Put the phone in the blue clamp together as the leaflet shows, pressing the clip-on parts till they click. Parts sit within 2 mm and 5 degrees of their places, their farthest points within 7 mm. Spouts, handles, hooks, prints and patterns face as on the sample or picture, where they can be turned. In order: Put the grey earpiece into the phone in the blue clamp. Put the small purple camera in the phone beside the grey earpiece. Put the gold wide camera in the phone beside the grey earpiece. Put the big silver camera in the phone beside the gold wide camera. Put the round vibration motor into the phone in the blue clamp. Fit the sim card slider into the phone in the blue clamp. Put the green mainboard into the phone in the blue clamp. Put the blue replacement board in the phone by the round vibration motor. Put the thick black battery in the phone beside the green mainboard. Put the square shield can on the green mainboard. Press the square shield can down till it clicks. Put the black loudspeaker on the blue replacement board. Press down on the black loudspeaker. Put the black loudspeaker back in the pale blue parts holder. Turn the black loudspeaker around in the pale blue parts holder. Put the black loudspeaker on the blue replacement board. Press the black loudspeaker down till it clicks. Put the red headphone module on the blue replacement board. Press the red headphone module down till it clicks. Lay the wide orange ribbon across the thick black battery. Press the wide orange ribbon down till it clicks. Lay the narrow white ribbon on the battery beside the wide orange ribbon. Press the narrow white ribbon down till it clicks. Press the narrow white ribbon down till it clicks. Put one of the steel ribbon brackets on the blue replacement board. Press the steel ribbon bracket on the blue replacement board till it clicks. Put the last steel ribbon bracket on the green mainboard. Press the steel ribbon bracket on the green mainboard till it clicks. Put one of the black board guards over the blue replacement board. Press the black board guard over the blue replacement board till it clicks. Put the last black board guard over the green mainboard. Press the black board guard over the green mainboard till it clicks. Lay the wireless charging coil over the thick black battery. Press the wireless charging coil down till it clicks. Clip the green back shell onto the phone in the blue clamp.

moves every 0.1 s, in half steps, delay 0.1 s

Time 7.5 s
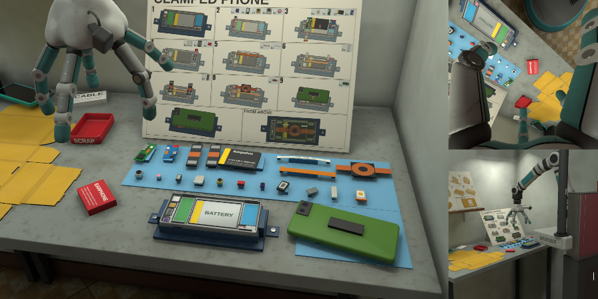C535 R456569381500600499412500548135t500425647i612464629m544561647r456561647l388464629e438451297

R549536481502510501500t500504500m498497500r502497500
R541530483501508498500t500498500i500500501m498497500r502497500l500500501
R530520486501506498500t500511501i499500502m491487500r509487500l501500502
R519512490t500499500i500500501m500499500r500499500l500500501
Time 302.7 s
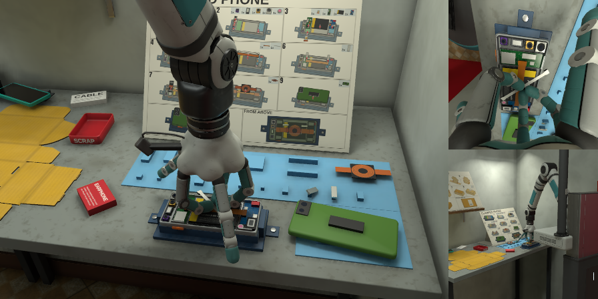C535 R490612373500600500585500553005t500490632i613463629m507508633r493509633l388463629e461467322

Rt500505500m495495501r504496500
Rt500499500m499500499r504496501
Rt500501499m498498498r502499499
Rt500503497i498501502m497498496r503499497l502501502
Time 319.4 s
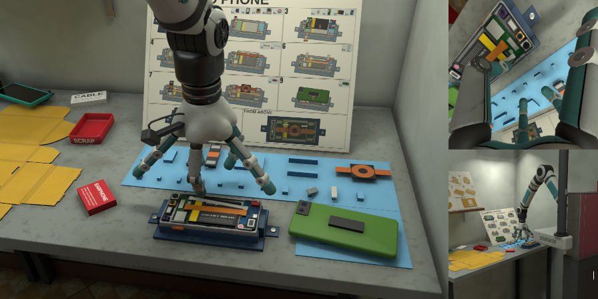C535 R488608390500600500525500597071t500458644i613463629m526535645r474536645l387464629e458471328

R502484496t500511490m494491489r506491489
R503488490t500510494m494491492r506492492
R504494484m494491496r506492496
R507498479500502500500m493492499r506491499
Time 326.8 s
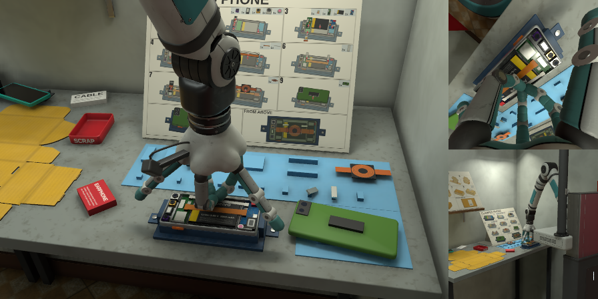C535 R490611376498600505531495595000t500493634i612464630m506506636r494505637l388463630e461466321

Rt500504497r505496497l504502504
R501498498i498501502l503501503
R504498500494496499500t500500498i501500500m498500497r502500497l500500501
R510500503487492500500t500494499i503499498m501504498r498505497l497499497
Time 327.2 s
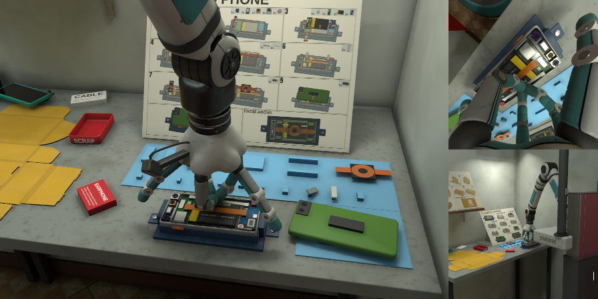C535 R490611376498600505531495595000t500494634i608465633m507506635r494504637l392465633e461466321

R509502505485490499500t500491499i504499496m503507498r495510499l495498496
R507504504489492499500i503499497r496508498
R504506500
R503506499m500502500r500501498
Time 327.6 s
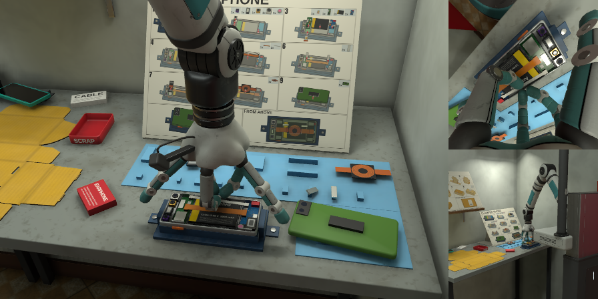C535 R492612377499600496525504597013t500486633i611464630m509511632r491511634l388463630e461469324

R501504498500500500500
R499502497
hold
hold
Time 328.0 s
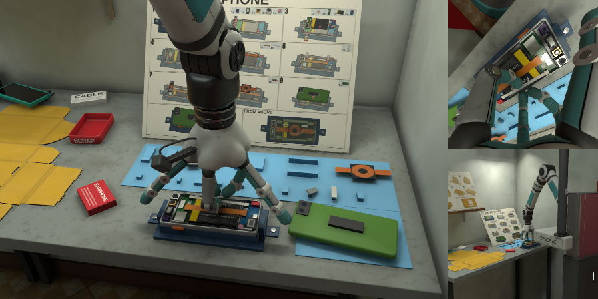C535 R492612377499600495524505597015t500485632i612464629m509513632r491512632l387463629e462470325

Rt500501500m500499500r501499500
Rt500504500m498496500r503497500
Rr503496500
Rt500504501m497496501
Rt500504500m497496500r503496500
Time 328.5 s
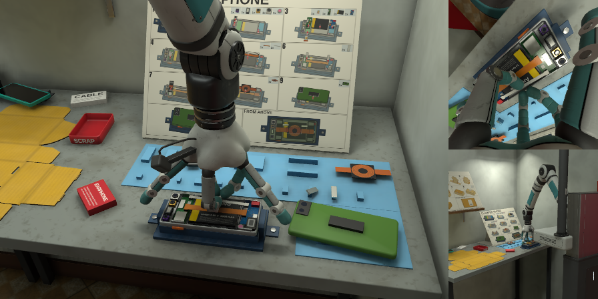C535 R492612377499600495524505597009t500488632i612464629m508510632r493510632l387463629e462470325

Rt500504500m497496500r503496500
Rt500503500m496496500r502498500
Rt500500499m496495501r501500500
Rt500501499m498499499r502499499
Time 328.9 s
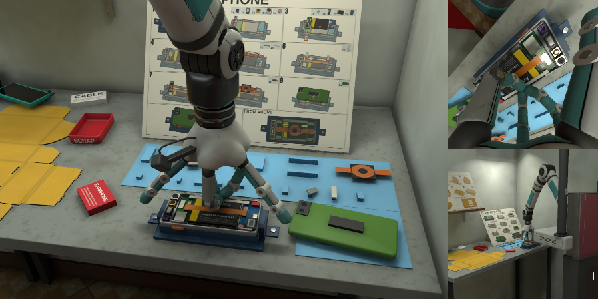C535 R492612378499600496524504597003t500491633i612464629m506507633r493507633l387463629e462470325

Rt500502498i497501503m498499498r503499498l503501503
Rt500503498i496501503l505502504
Ri495501504l505502505
R500502496i495501504m498499498r503498498l504502504
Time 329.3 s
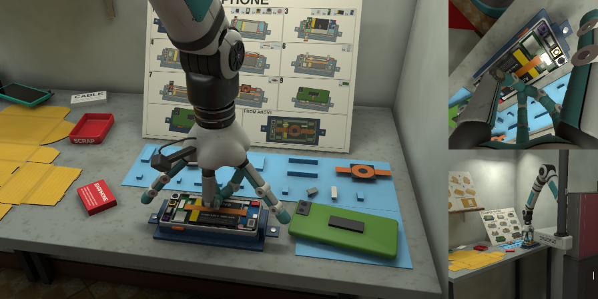C535 R492612378499600496524505597002t500491632i609464632m506506633r493507633l391464632e462470325

Ri497501503l505502504
Ri497501503l502501502
R500500496i496502503
R500498496
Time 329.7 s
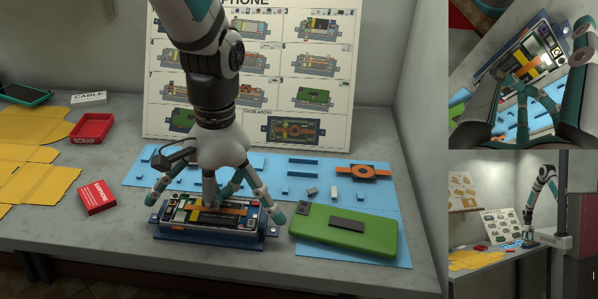C535 R492612378499600496524505597002t500491632i606465635m506506633r493507633l396467637e462470325

R500496496i497501502l498499498
R499494497
R499492497i499500501
R501490498
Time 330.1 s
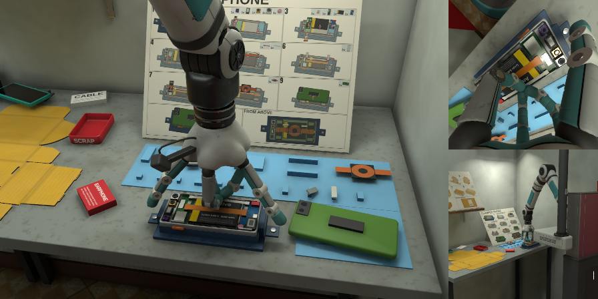C535 R492612377499600495524505597002t500492632i602467637m506506633r493507633l396466637e462470325

R501492498
hold
hold
hold
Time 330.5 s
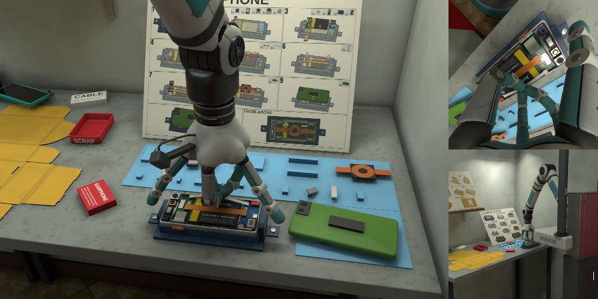C535 R492611377499600495524505597002t500492632i602467638m506506633r493507633l397467638e461469324

hold
R501498498
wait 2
R499496497
R500494496
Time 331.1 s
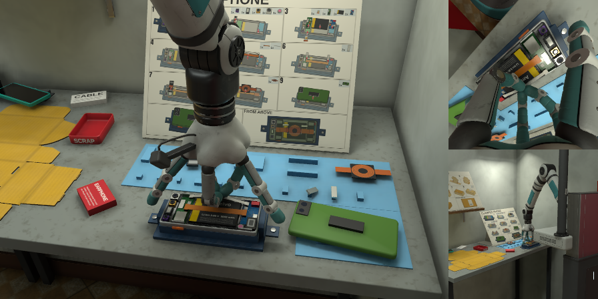C535 R492611377499600495524505597002t500492632i602467638m506506633r493507633l397467638e461469324

R499494493500498500500
R500498491
R498500490500496500500
R498500490500496500500
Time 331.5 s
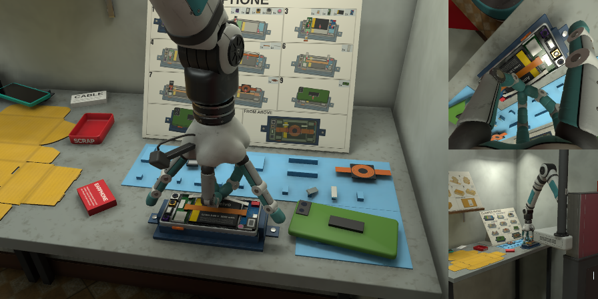C535 R492610376499600495523505597002t500492632i602467638m506506633r493507633l397467638e461468323

R499500493
R500504496
R499506497
R499504497
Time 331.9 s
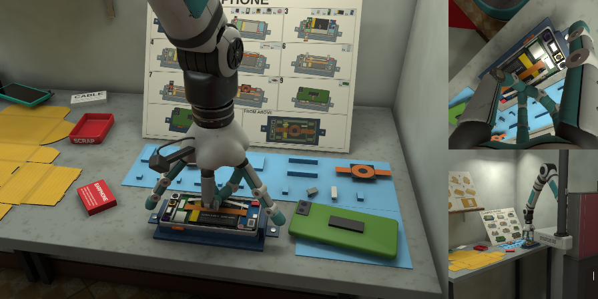C535 R492611375499600495522505597002t500492632i602467638m506506633r493507633l397467638e461468323

hold
hold
hold
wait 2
R501502498
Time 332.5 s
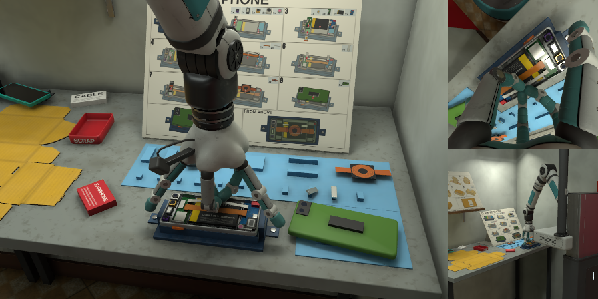C535 R492611375499600495522505597002t500492632i602467638m506506633r493507633l397467638e461468323

R501504498
R501504498500498500500
R501502498
R501502498
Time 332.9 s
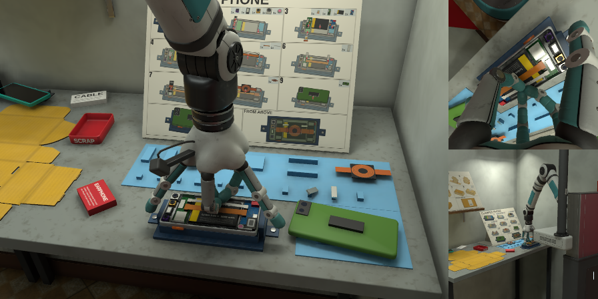C535 R492612375499600495521505598002t500491632i602467638m506506633r493507633l397467638e461469324

hold
hold
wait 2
Rt500502499r502499499l497499498
Rt500501500m499500500r501500500l499500499
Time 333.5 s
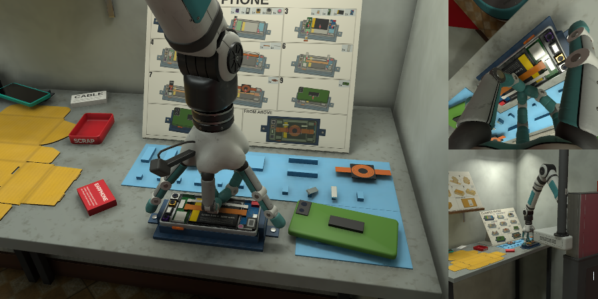C535 R492612375499600495521505598001t500492632i602467638m506506632r493506632l397467638e461469324

Rt500499500m500501500r500501500l501500500
Rm501501500l501500501
Rt500498500r499501500
Rt500498500m501502500r499502500
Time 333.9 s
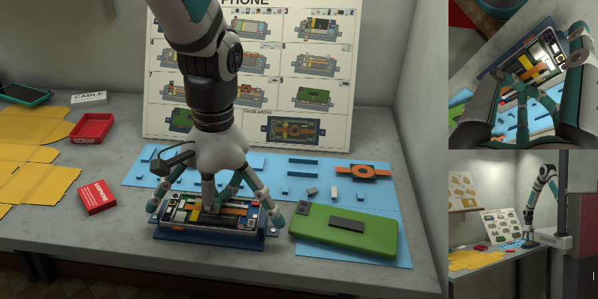C535 R492612375499600495521505598002t500492632i602467638m506506632r493506632l397467638e461469324

Rt500497500m501502500
Rr499502501
Rt500498501r499502501
Rm500501501
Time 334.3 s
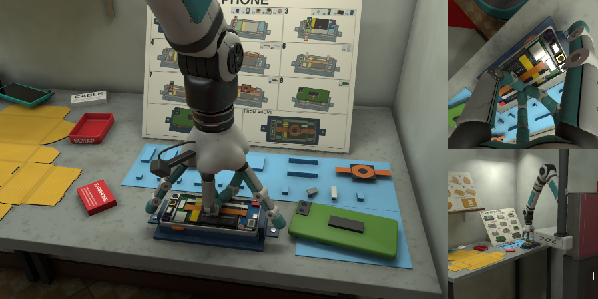C535 R492612375499600495521505598006t500489631i602467638m508507631r493507631l397466638e462469324

Rm500501501r498502501
Rr498502502
Rm501501501
Rt500499501m501502501
hold
Rt500497501m502503501r498503502
Rt500492501i504499497m504507501r496507502l496499497
Rt500491501i508498494m504508502r495509502l493498494
Rt500492501i509497493m503508501r496509502
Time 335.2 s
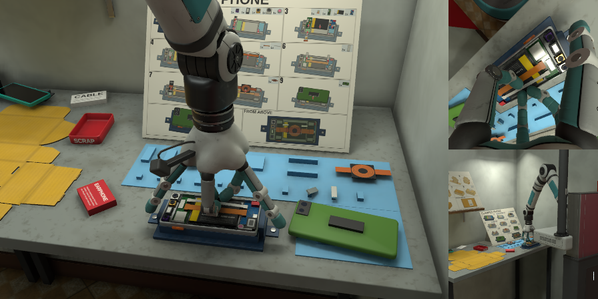C535 R492612375499600495521505598018t500483632i605466636m511513632r490512632l394466635e461469324

Rt500495501i507498494m501504501r497507502
Rl496499497
R500500500t500499501i502499498
Rt500500501m500500501r499503501l496499497
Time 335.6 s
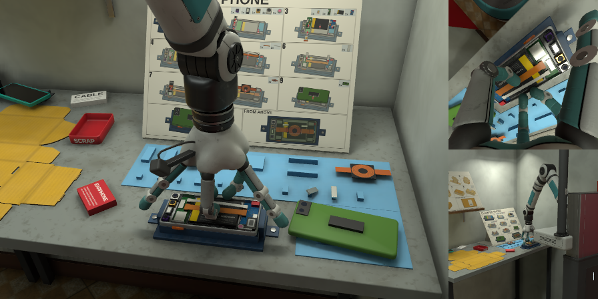C535 R492612375499600495521505598026t500479633i611464630m511516633r488517633l391465633e461469324

Rt500501501i501499499r500502501l496499496
Rm499499500r501501501
Rt500502500r501500501l497499497
Rt500502500m499499500r501499501
Rt500502500m500499500r501498500
R501498498t500498500m502502500r499501500
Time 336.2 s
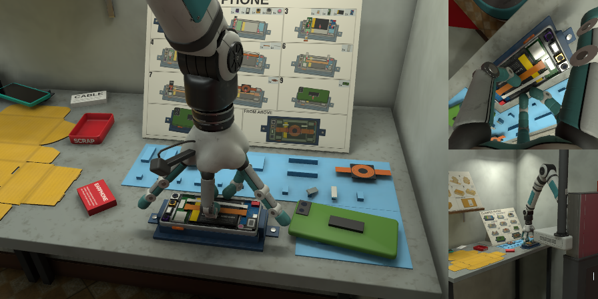C535 R492612376499600495521505598024t500480633i612463629m511516633r488518633l389464631e461469324

R499490502t500493500m504505500r496504500
R497480505t500490500m506508500r493508500
R496474512t500489500m507509500r493508500
R495474518502500501500t500490504m507509504r494508504
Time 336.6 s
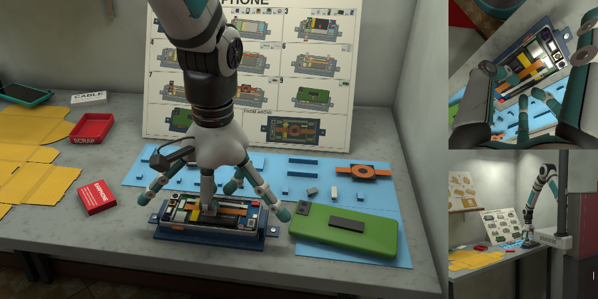C535 R491610377499600495521505598037t500473633i612463629m515521633r484522633l388464630e460468323

R491484525t500490507m507509508r494508508
R489492528503498499500t500490511m506509511r494508511
R489496528504498500500t500489510m507509510r495507509
R491496529504500500500m505507506r496506506
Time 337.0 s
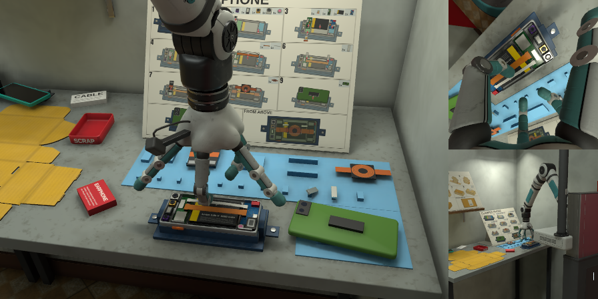C535 R489607383499600497520503598064t500460642i612463629m523532642r476532642l388464630e459468324

R491496529504500500500
R489498528505498498500m501501501
R493500521
R497506510
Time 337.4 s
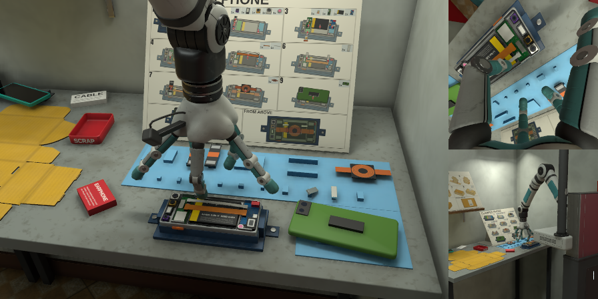C535 R487607389500600500519500598075t500454647i612463629m527537646r473537647l388464630e458469327

R499508502
R499508497
R499504493
R499500493
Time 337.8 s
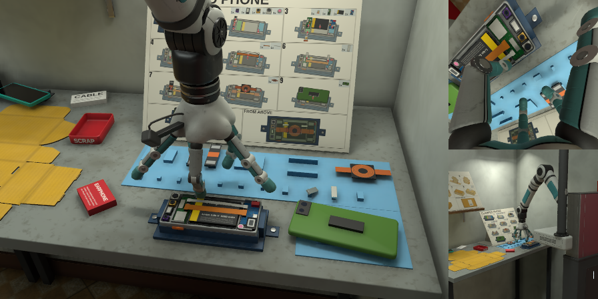C535 R487608390500600500519500598075t500454647i612463629m527537647r473537647l388464630e458470328

R498498495
hold
hold
hold
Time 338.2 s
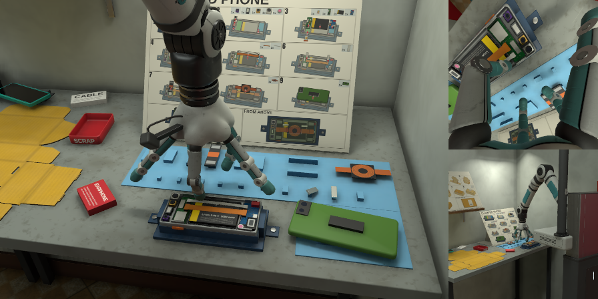C535 R487608389500600500519500598075t500455647i612463629m527537647r473537647l388464630e458470327

hold
R503494499
R508490502
R518486500
R528484494
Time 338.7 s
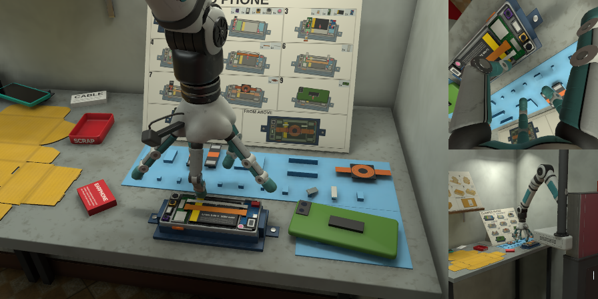C535 R488607390500600500519500598075t500455647i612463629m527537647r473537647l388464630e458470327

R533484493
R532486492
R519492494
hold
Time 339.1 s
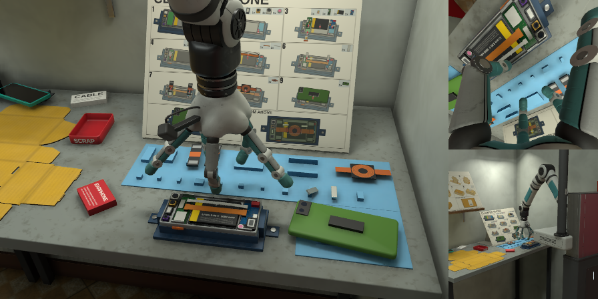C535 R494605389500600500519500598075t500455647i612463629m527537647r473537647l388464630e460470325

hold
hold
hold
R499508493
R497516489
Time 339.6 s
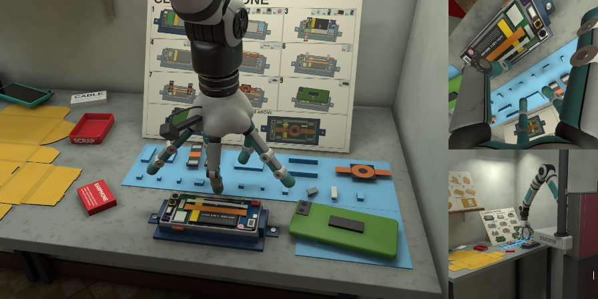C535 R494605389500600500519500598075t500455647i612463629m527537647r473537647l388464630e460470325

R497518489
R499516493
R500514496
R501516498
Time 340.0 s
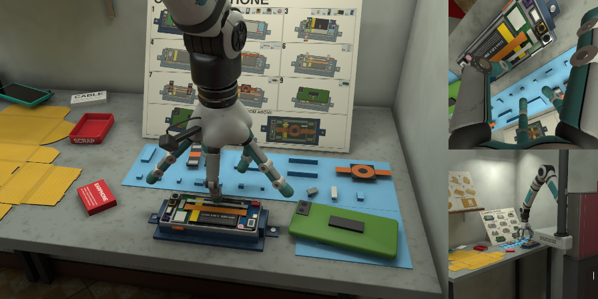C535 R494608387500600500519500598075t500455646i612463629m527537647r473537647l388464630e461471327

R501520498
R501526498t500498501
R501532498
R501536498t500497503
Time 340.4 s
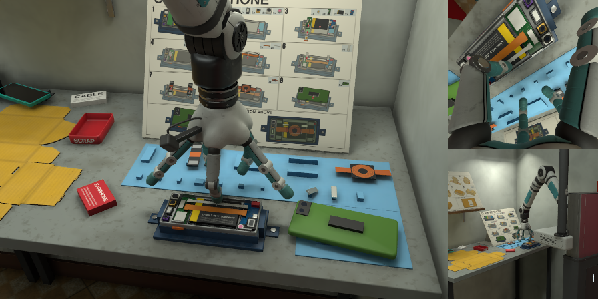C535 R494609387500600497520503598075t500456645i612463629m527537647r473537647l388464630e462472328

R501536498
hold
Rt500496504
Rt500495505
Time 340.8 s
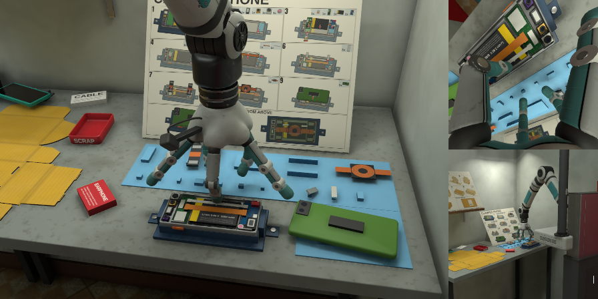C535 R494609387499600495520505598074t500456644i612463629m527537647r473537647l388464630e462473329

hold
hold
Rt500494505
hold
R501536498t500494504
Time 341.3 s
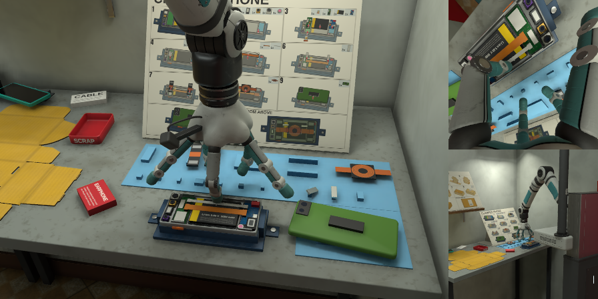C535 R494609387499600495520505598075t500456646i612463629m527537647r473537647l388464630e462473329

R499528497t500493504
R499518497t500493503
R500506496
R500496496
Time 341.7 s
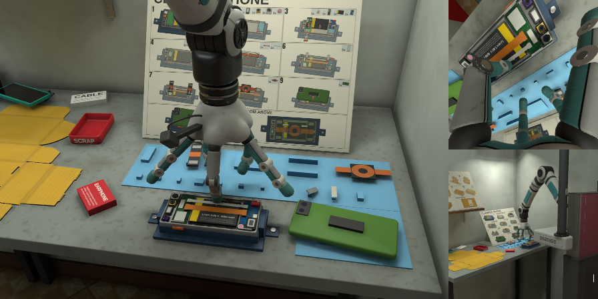C535 R494609388499600495520505598075t500455648i612463629m527537647r473537647l388464630e462473328

R501486494
R503480495t500495500
R510478494t500502498
R514484494t500505497
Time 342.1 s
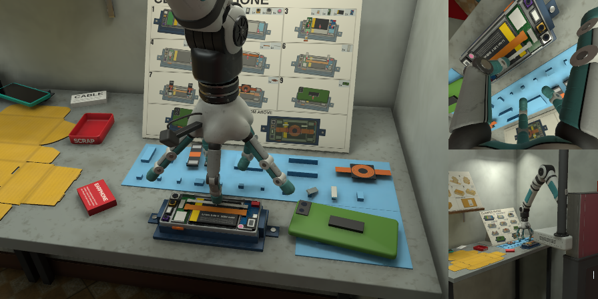C535 R494606387500600499519501598079t500449649i612463629m527537647r473537647l388464630e461469325

R514490496
hold
R501498498
hold
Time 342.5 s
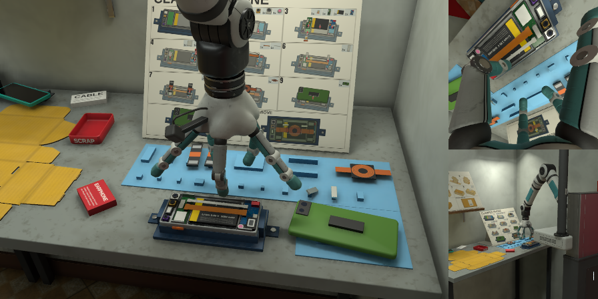C535 R496604387500600500519500598076t500454647i612463629m527537647r473537647l388464630e461469324

hold
hold
R515500497t500504498m498497498r502497497l499499499
R533500497t500507494m496494494r504494493
R559500495499500502500t500510490m494492490r506492490
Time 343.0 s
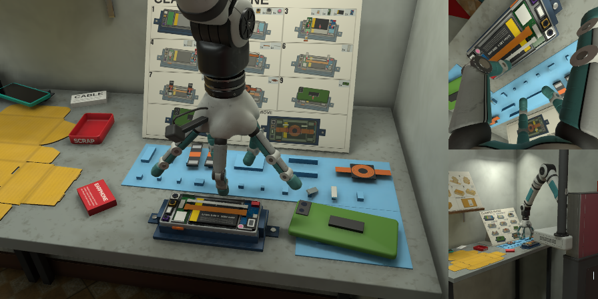C535 R498604387500600500519500598072t500456646i612463629m526536646r475535645l388464630e463470324

R577500496t500510488m494492488r506492489
R590502496499500502500t500510492m494492492r506492493
R595502496499500502500t500509496m494492496r506492496
R598502495499500502500m494492499r506492499
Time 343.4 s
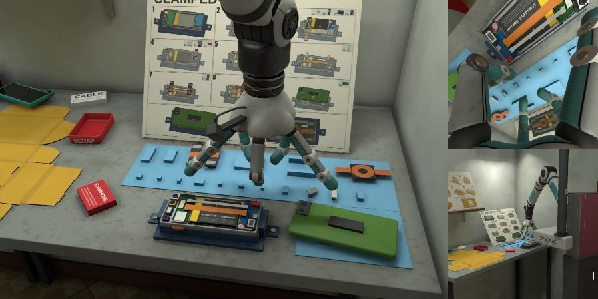C535 R513604386499600499519501598049t500468634i612463629m519526634r481526634l387463629e469474325

R596500494497500501500m496495499r504495499
R590500493t500503499m497496499r502497499
R582502496t500502500m499499499
R561514496500500500500t500502498i498501502m496495498r503495498l501501501
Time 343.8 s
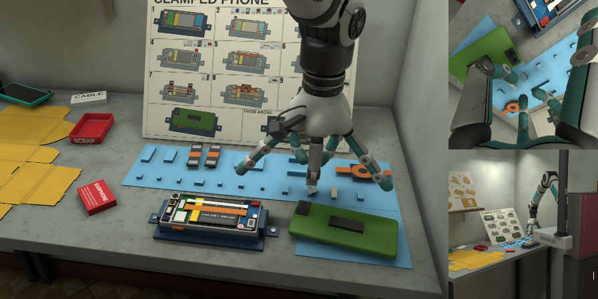C535 R533605385497600498519503598033t500474633i612463629m514519633r486519633l387463629e480482326

R540524497t500501500i501500500m499499500r501499500l500501500
R522530498t500502499m499499499r501499499
R507526499t500506498i498501502m498497498r502497498l503501502
R498516499t500502501i500501500m501501501r499501501l499499499
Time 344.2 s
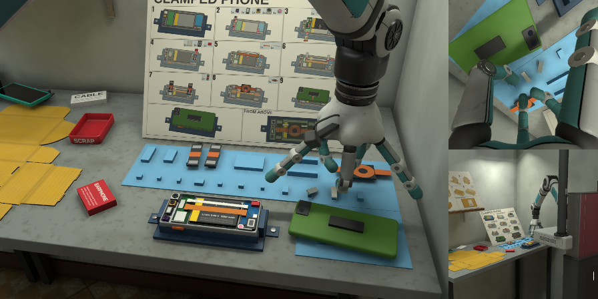C535 R543610385497600497519503598027t500476632i613463629m512517632r488517632l388464630e486489327

Ri501500499l499499499
R498498499i503499497
hold
hold
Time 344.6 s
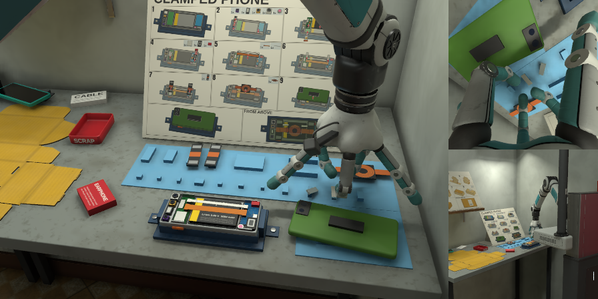C535 R543612385497600497519503598027t500478633i611464631m513517633r487517633l387463629e486490328

Ri503499497
hold
R498498499
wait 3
R494510499501488503500
R490522502500476504500
R493526501500480504500
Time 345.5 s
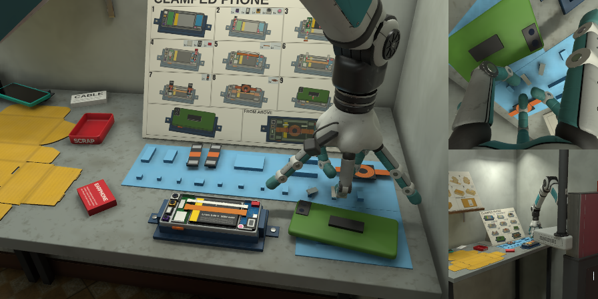C535 R543613385496600498516503599028t500478633i612464630m513517633r487517633l387463629e487491328

R496522500499490502500
R496512498500496500500
hold
hold
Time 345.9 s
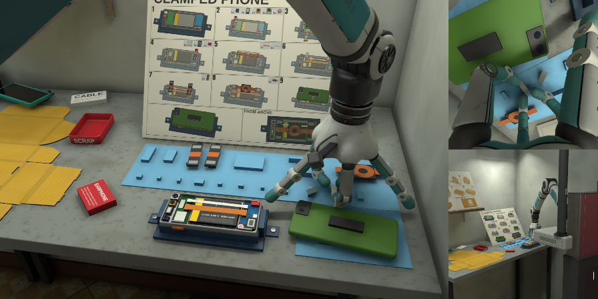C535 R542617386495600497506504600028t500478633i612464630m513517633r487517633l387463629e488494329

hold
Rt500502500i501499499m499499500r501499500
Rt500505500m497496500r503496500
Rt500505500
